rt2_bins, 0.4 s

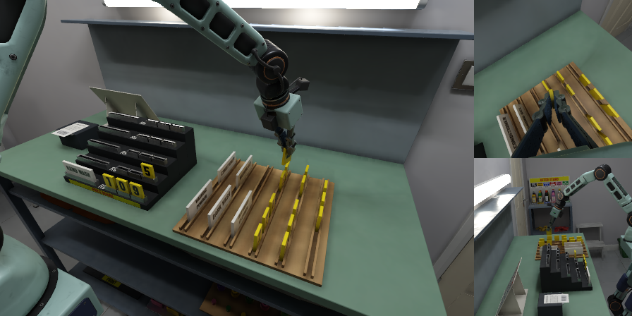R 602 -297 167, 44 -16 -88, -34 -94 0, 7. Base. Camera -7 -391 505, 78 32 -53, 39 -92 1

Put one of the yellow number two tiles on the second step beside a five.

0 99 197 143 128 127 79 255 128 128 128
